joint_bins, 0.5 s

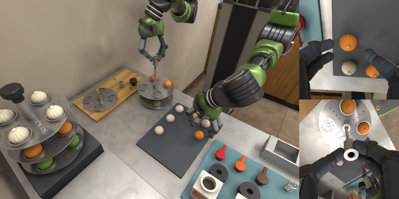R joints -28 9 115 -25 -97 -137, 490 -36 226, -5 9 -99, -92 37 8, 10, tips 0 -14 144, 12 14 145, -12 13 146. L joints 11 6 91 40 -96 93, 506 235 63, 0 0 -100, 17 -99 0, 47, tips 0 33 146, 12 -31 147, -12 -32 147. Torso joints 762. Base. Camera 876 417 575, -44 -57 -70, -77 64 -3

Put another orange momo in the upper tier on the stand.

127 113 104 128 165 146 0 128 128 128 128 128 128 128 128 128 128 129 107 127 143 115 63 128 120 127 128 135 127 128 136 127 128 128 128 128
